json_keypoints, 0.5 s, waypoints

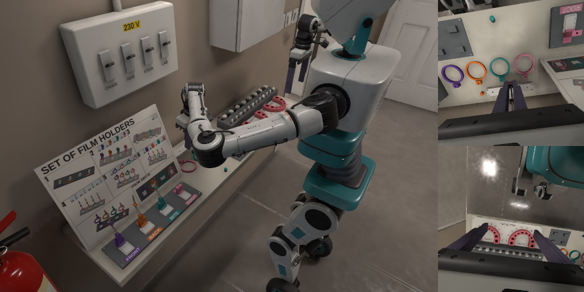R 290 -200 222, 0 0 -100, 0 100 0, 128. L 513 269 70, 16 0 -99, 0 100 0, 11. Base. Camera -111 930 795, 45 -63 -63, -81 -59 2
{"right": {"points": [289.8, -200.1, 342.4, 289.8, -273.9, 222.3, 289.7, -125.9, 222.5]}, "left": {"points": [494.1, 268.4, 188.4, 512.7, 284.1, 69.9, 512.7, 253.2, 69.9]}, "base": [0.0, 0.0, 0.000]}

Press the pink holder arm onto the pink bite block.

{"right": {"points": [289.6, -200.3, 342.4, 289.6, -274.2, 222.4, 289.6, -126.3, 222.5]}, "left": {"points": [414.0, 384.1, 200.3, 431.5, 394.1, 81.6, 431.5, 374.1, 81.6]}, "base": [-0.2, 0.0, 0.000]}
